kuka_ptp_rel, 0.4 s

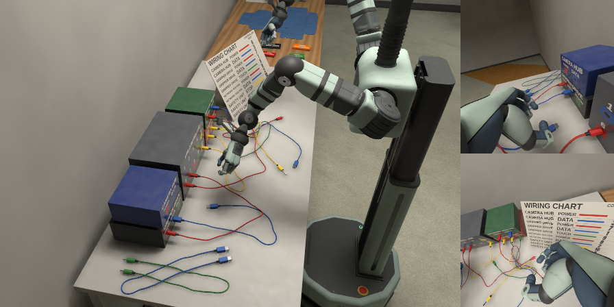R joints 161 25 -27 96 -35 -50 51, 479 -310 1156, -11 84 -53, 65 -34 -68, 15, tips 14 20 91, 14 59 91, 5 36 62, -8 34 56. L joints 118 -3 23 94 69 -5 111, 552 276 948, 55 17 -82, 29 -96 -1, 15, tips 14 -20 91, 14 -58 91, 5 -37 63, -8 -34 56. Torso joints 762. Base. Camera 281 1235 1867, 18 -74 -65, -97 -22 -1

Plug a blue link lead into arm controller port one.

R: PTP_REL {A1 0.10, A2 -0.03, A3 -0.08, A4 0.11, A5 -0.01, A6 0.03, A7 -0.05}
R: GRIP(14.9)
L: PTP_REL {A1 -9.03, A2 -1.63, A3 -2.11, A4 -5.25, A5 -1.65, A6 3.19, A7 2.73}
L: GRIP(14.6)
